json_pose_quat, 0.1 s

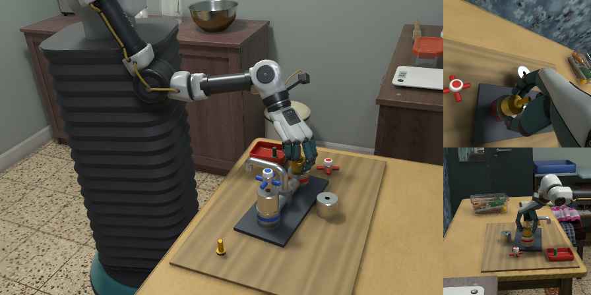R 520 -302 90, -1 1 -100, 64 -77 -1, 41, tips 15 18 124, 24 74 125, 7 75 126, -10 40 65, -21 39 59. Base. Camera 512 -1253 682, -16 85 -50, 99 15 -7
{"arm": {"position": [0.520, -0.302, 0.090], "rotation": [0.006, -0.940, -0.341, 0.001], "gripper": 0.041, "thumb": [0.015, 0.018, 0.124], "index": [0.024, 0.074, 0.125], "middle": [0.007, 0.075, 0.126], "ring": [-0.010, 0.040, 0.065], "little": [-0.021, 0.039, 0.059]}, "base": [0.000, 0.000, 0.000]}

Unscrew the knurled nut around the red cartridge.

{"arm": {"position": [0.521, -0.302, 0.090], "rotation": [0.006, -0.994, -0.107, 0.004], "ring": [-0.010, 0.040, 0.066], "little": [-0.021, 0.040, 0.059]}}
